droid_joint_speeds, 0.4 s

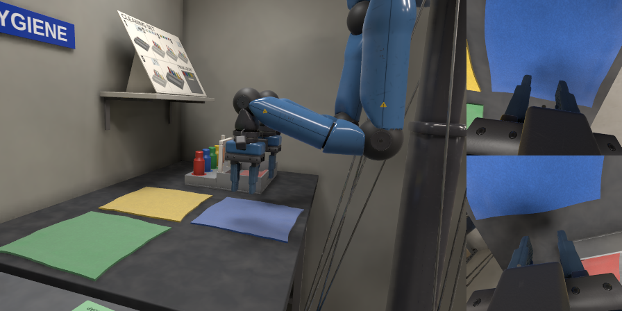R joints -41 1 108 0 -110 -46, 346 15 95, -1 -1 -100, 100 -6 -1, 39. L joints -3 -11 120 0 -109 -90, 360 202 92, 0 -1 -100, -100 5 0, 38. Torso joints 747. Base. Camera 149 981 312, 29 -94 -17, -95 -31 4

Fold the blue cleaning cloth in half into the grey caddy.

[-0.27, 0.14, -0.38, 0.00, 0.25, 0.29, 0.58, 0.41, -0.08, -0.12, 0.00, 0.21, -0.41, 0.59, 0.000, 0.000, 0.000, 0.000]
